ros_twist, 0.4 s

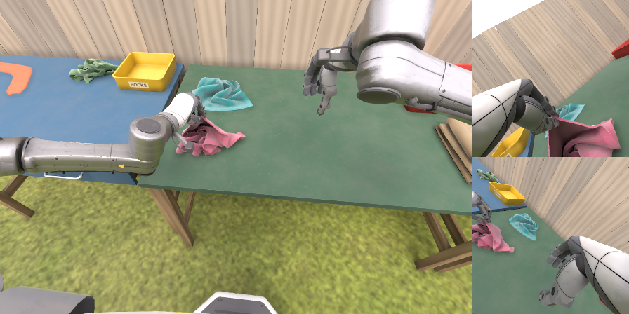R 581 -136 303, 0 0 -100, 98 20 0, 56, tips 13 15 134, 25 87 135, 7 87 135, -11 87 132. L 652 172 165, 58 -15 -80, -77 20 -60, 0, tips 17 -41 135, 25 -54 136, 9 -55 137, -11 -51 132. Base. Head 6 51. Camera 131 8 630, 62 6 -79, 10 -100 0

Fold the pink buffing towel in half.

right_twist: {linear: {x: 0.000, y: 0.000, z: 0.000}, angular: {x: 0.00, y: 0.00, z: 0.00}}
right_gripper: {position: 0.056}
right_thumb: {thumb_x: 0.000, thumb_y: 0.000, thumb_z: 0.000}
right_index: {index_x: 0.000, index_y: 0.000, index_z: 0.000}
right_middle: {middle_x: 0.000, middle_y: 0.000, middle_z: 0.000}
right_ring: {ring_x: 0.000, ring_y: 0.000, ring_z: 0.000}
left_twist: {linear: {x: 0.040, y: -0.037, z: 0.132}, angular: {x: 0.07, y: 0.20, z: -0.06}}
left_gripper: {position: 0.000}
left_thumb: {thumb_x: 0.000, thumb_y: 0.000, thumb_z: 0.000}
left_index: {index_x: 0.000, index_y: 0.000, index_z: 0.000}
left_middle: {middle_x: 0.000, middle_y: 0.000, middle_z: 0.000}
left_ring: {ring_x: 0.000, ring_y: 0.000, ring_z: 0.000}
cmd_vel: {linear: {x: 0.000, y: 0.000}, angular: {z: 0.000}}
head: {pan: 0.00, tilt: 0.00}
